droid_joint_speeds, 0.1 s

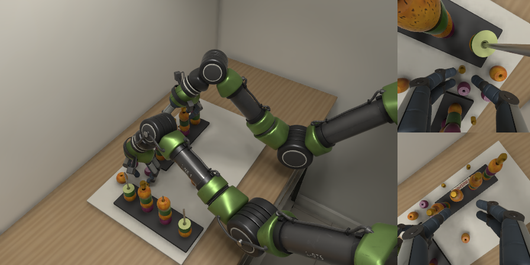R joints -7 33 104 15 -95 136, 684 -158 191, 26 -22 -94, -64 -77 0, 46, tips 0 -32 145, 12 31 147, -12 31 147. L joints -20 42 68 -20 -74 -151, 729 21 68, 0 0 -100, 99 17 0, 27, tips 0 23 145, 12 -22 146, -12 -22 146. Torso joints 588. Base. Camera 300 519 900, 30 -63 -71, -90 -43 0

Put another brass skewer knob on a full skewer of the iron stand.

[0.00, 0.00, 0.00, 0.00, 0.00, 0.00, 0.64, 0.000, 0.000, 0.000, 0.000, 0.000, 0.000, 0.000, 0.000, 0.000, 0.00, -0.05, -0.15, -0.02, 0.19, 0.07, 0.78, 0.000, 0.000, 0.000, 0.000, 0.000, 0.000, 0.000, 0.000, 0.000, 0.000, 0.000, 0.000, 0.00]
